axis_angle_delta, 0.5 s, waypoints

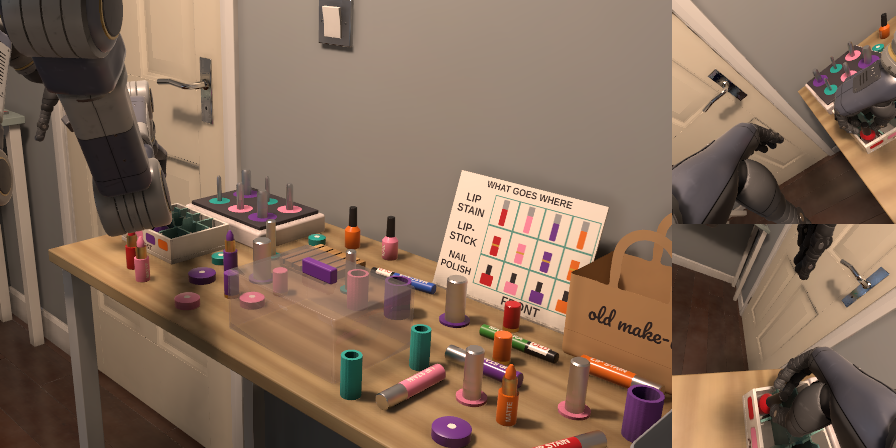R 429 235 80, 2 2 -100, 64 77 3, 18, tips 15 30 124, 24 63 126, 6 63 126, -10 41 58, -22 41 53. L 382 379 192, 0 0 -100, -100 0 0, 96, tips 15 12 123, 21 -106 124, 4 -106 125, -13 -107 122, -28 -104 102. Base. Camera -341 -1016 539, 68 65 -33, 70 -72 2

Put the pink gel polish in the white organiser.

right position: 1.6 -2.3 4.2; gripper: 1.8; thumb: 0.0 0.0 0.0; index: 0.0 0.0 0.0; middle: 0.0 0.1 0.0; ring: 0.0 -0.2 0.4; little: 0.1 -0.2 0.6
left position: 0.0 0.0 0.0; rotation: 0.99 -0.07 0.15 0.1
base: 0.0 0.0 0.0
